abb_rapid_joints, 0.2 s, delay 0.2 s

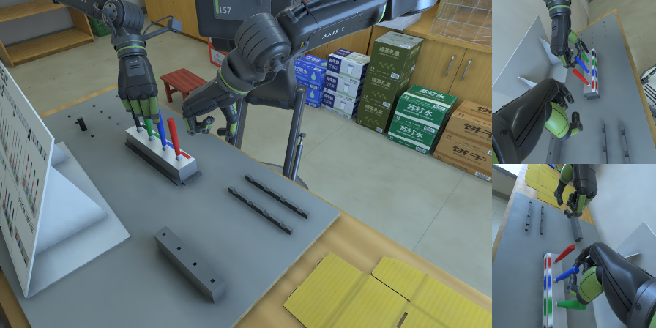R joints 98 45 -103 118 62 -51 51, 467 -82 959, 2 4 -100, 83 56 4, 3, tips 18 33 106, 19 58 108, 7 45 63, -10 43 56, -22 41 51. L joints 101 33 -106 80 131 -57 -54, 521 80 985, -1 0 -100, -3 100 0, 10, tips 17 -29 107, 18 -65 108, 7 -44 74, -10 -40 66, -22 -39 60. Torso joints 411. Base. Camera 981 314 1361, -71 -26 -66, -32 95 -3
T_ROB_R: MoveAbsJ [97.6,45.2,-103.0,118.2,61.8,-51.0,51.1], vmax, fine, tool0;
T_ROB_R: g_MoveTo 3.0;
T_ROB_R: Set_thumb [17.8,33.3,106.0];
T_ROB_R: Set_index [18.7,57.9,107.7];
T_ROB_R: Set_middle [6.6,44.7,62.8];
T_ROB_R: Set_ring [-10.0,43.2,56.1];
T_ROB_R: Set_little [-21.7,41.5,51.3];
T_ROB_L: MoveAbsJ [101.3,33.1,-106.1,80.0,130.9,-57.4,-54.5], vmax, fine, tool0;
T_ROB_L: g_MoveTo 9.8;
T_ROB_L: Set_thumb [17.2,-29.5,106.7];
T_ROB_L: Set_index [17.6,-64.6,108.0];
T_ROB_L: Set_middle [6.5,-44.0,74.5];
T_ROB_L: Set_ring [-10.2,-39.7,66.4];
T_ROB_L: Set_little [-21.7,-38.6,59.8];
Set_torso [411.3];
Set_base [0.0,0.0,0.0];

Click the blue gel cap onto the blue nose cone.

T_ROB_R: MoveAbsJ [97.2,45.2,-103.3,118.1,61.5,-51.0,51.2], vmax, fine, tool0;
T_ROB_R: g_MoveTo 0.0;
T_ROB_R: Set_thumb [19.3,45.4,99.9];
T_ROB_R: Set_index [20.7,44.9,100.7];
T_ROB_R: Set_middle [6.6,44.7,62.7];
T_ROB_R: Set_ring [-10.2,42.6,56.5];
T_ROB_R: Set_little [-21.3,41.5,51.3];
T_ROB_L: MoveAbsJ [101.2,33.0,-106.1,79.9,131.0,-57.4,-54.5], vmax, fine, tool0;
T_ROB_L: Set_thumb [17.3,-29.3,106.7];
T_ROB_L: Set_index [17.6,-64.6,107.9];
T_ROB_L: Set_middle [6.5,-44.0,74.6];
T_ROB_L: Set_ring [-10.2,-39.8,66.5];
T_ROB_L: Set_little [-21.2,-39.1,59.4];
Set_base [-0.1,0.0,0.0];
